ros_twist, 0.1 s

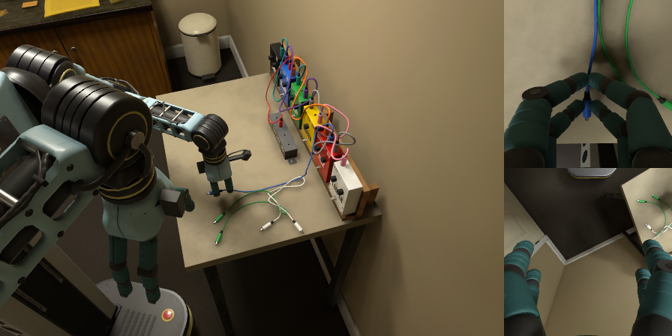R 410 -31 445, 0 0 -100, 0 100 0, 112, tips 19 -66 131, 19 66 131, -19 66 131, -19 -66 131. L 348 338 45, 3 0 -100, 47 -88 1, 0, tips 19 7 130, 19 -6 130, -19 -11 132, -19 9 133. Base. Camera 601 -224 888, -17 60 -78, 97 23 -4

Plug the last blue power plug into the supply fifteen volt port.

right_twist: {linear: {x: 0.000, y: 0.000, z: 0.000}, angular: {x: 0.00, y: 0.00, z: 0.00}}
right_gripper: {position: 0.112}
right_thumb: {thumb_x: 0.000, thumb_y: 0.000, thumb_z: 0.000}
right_index: {index_x: 0.000, index_y: 0.000, index_z: 0.000}
right_middle: {middle_x: 0.000, middle_y: 0.000, middle_z: 0.000}
right_ring: {ring_x: 0.000, ring_y: 0.000, ring_z: 0.000}
left_twist: {linear: {x: 0.015, y: -0.031, z: -0.001}, angular: {x: 0.01, y: 0.00, z: 0.40}}
left_gripper: {position: 0.001}
left_thumb: {thumb_x: 0.000, thumb_y: 0.000, thumb_z: 0.000}
left_index: {index_x: 0.000, index_y: 0.000, index_z: 0.000}
left_middle: {middle_x: 0.000, middle_y: 0.000, middle_z: 0.000}
left_ring: {ring_x: 0.000, ring_y: 0.000, ring_z: 0.000}
cmd_vel: {linear: {x: 0.000, y: 0.000}, angular: {z: 0.00}}
